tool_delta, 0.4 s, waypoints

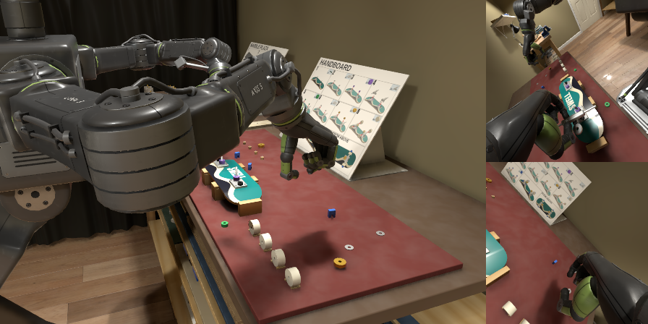R 107 290 667, -1 100 1, 82 0 57, 12, tips 17 28 107, 17 66 108, 6 44 74, -10 41 66, -22 39 60. L -59 304 995, -4 100 -3, -35 2 94, 0, tips 18 -35 106, 19 -55 108, 7 -45 63, -10 -42 56, -22 -42 51. Base. Camera 425, 0 36 93, 100 1 0

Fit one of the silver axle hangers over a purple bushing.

R461500504500499490501t500500500m500500500r500500500l501500499 L501394501502503500499t500495498i501505497m500500500r500500500l501500500 B500500500
